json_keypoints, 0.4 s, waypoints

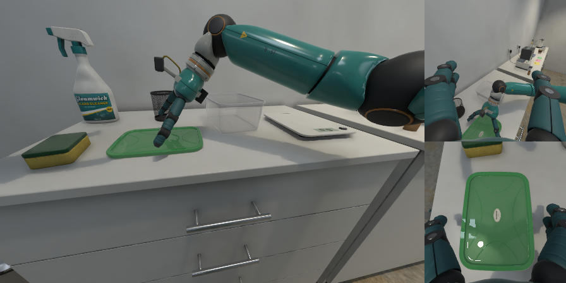R 536 52 39, -1 62 -79, 100 6 3, 126, tips 0 -91 135, 12 90 137, -12 90 137. L 458 57 414, 59 -80 -7, -81 -59 -4, 126, tips 0 75 145, 12 -74 147, -12 -74 147. Camera 191 -15 158, 89 -15 -44, -17 -99 0
{"right": {"points": [537.5, -21.6, 133.8, 463.1, 48.3, 37.2, 608.9, 56.4, 41.3], "thumb": [0.0, -90.9, 135.1], "index": [11.5, 89.6, 136.6], "middle": [-11.5, 89.6, 136.6]}, "left": {"points": [387.4, 153.5, 422.7, 399.3, 13.9, 411.7, 517.2, 100.0, 416.9], "thumb": [0.0, 75.2, 145.4], "index": [11.5, -74.1, 146.5], "middle": [-11.5, -74.1, 146.5]}}

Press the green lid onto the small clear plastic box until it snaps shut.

{"right": {"points": [541.1, -14.5, 126.8, 466.7, 55.5, 30.2, 612.6, 63.5, 34.4], "thumb": [0.0, -90.8, 135.1], "index": [11.5, 89.2, 136.4], "middle": [-11.5, 89.2, 136.4]}, "left": {"points": [387.4, 153.3, 422.7, 399.2, 13.7, 411.6, 517.2, 99.7, 416.8]}}
